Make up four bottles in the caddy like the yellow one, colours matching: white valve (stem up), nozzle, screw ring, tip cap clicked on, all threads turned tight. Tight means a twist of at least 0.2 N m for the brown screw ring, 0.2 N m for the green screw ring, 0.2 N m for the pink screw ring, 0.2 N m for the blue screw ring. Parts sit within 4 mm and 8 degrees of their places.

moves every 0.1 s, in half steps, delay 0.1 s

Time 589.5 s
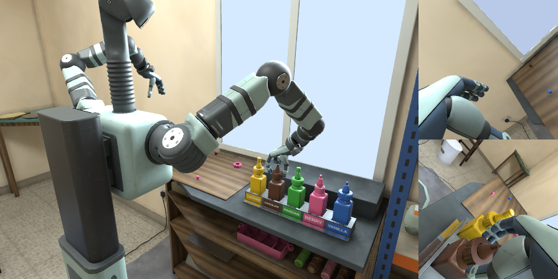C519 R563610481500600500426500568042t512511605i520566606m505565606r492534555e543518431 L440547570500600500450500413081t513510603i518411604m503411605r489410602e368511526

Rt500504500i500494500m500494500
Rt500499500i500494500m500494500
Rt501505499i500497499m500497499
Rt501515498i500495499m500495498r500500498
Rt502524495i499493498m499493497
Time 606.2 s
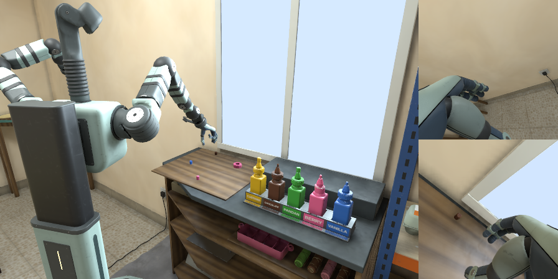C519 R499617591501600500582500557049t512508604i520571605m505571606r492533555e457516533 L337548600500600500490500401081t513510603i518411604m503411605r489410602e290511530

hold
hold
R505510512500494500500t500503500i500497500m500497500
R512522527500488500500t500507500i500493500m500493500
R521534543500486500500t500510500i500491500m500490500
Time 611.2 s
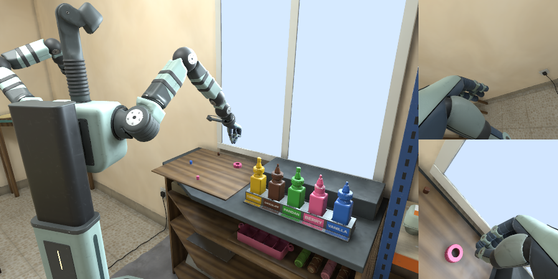C519 R531608564501600500566500575000t514536604i520544605m506541605r492535551e480506511 L338547600500600500490500401081t513510603i518411604m503411605r489410602e290511530

R536480404
R536478398500504500500
R537476395
R538476397500504500500
R536478398500504500500e507490461
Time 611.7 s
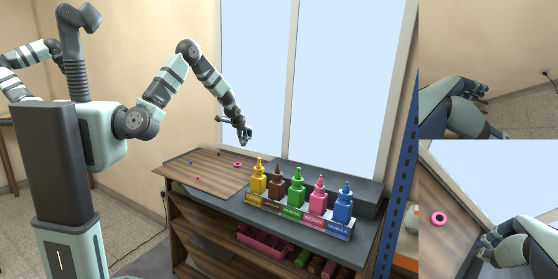C519 R541602537501600500569500573000t514536604i520544605m506541605r492535551e485500494 L338547599500600500490500401081t513510603i518411604m503411605r489410602e291511530

R536480398499504501500e500496489
R536478398499504501500e503502503
R536478398500504500500e510510505
R538482397500504500500e520514492
R538486394500504500500e528516480
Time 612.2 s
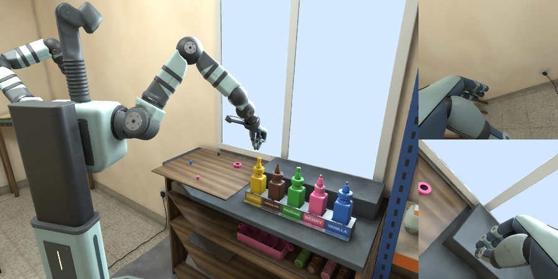C519 R551596510500600499572500570000t514536604i520544605m506541605r492535551e487501491 L338548600500600500490500401081t513510603i518411604m503411605r489410602e291511531

R538488394500504500500e534518469
R536492401500504500500e535522470
R529496416500504500500e531522471
R522498436499504499500e526522481
R515498454499504499500e519518491
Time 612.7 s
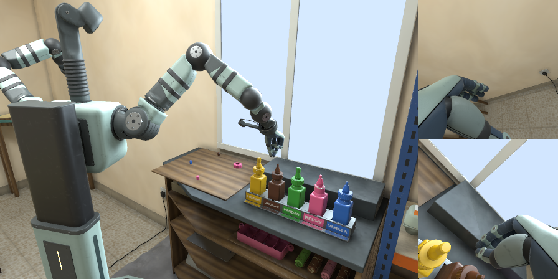C519 R560594487500600499574500567000t514536604i520544605m506541605r492535551e494505484 L338547599500600500490500401081t513510603i518411604m503411605r489410602e291511531

R510498469500504500500t500503499e513512493
hold
R499498496m499499500
hold
Rt499504499m500499499
hold
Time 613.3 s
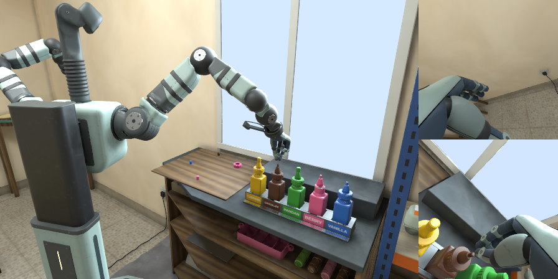C519 R563594480500600499576500565000t514536604i520544605m505541605r492535551e497508482 L338547600500600500490500401081t513510603i518411604m503411605r489410602e291511531

hold
R496498498
R494498500
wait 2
R499498499
hold
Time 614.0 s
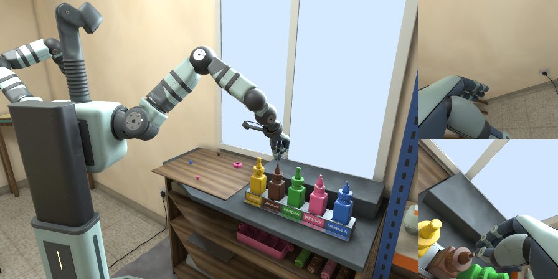C519 R562594480500600499576500565000t514536604i520544605m506541605r492535551e497508483 L338547600500600500490500401081t513510603i518411604m503411605r489410602e291511531

R497498514502492496500t499501499i500501500m500501500r500500501
R494498538503482494500t499493500i500507501m500509501r500499502
R492498568505474493500t499485500i501512500m500516500r500499504
R489498592503472492500t499484500i500513500m500516500r500499504
R486502603503474492500
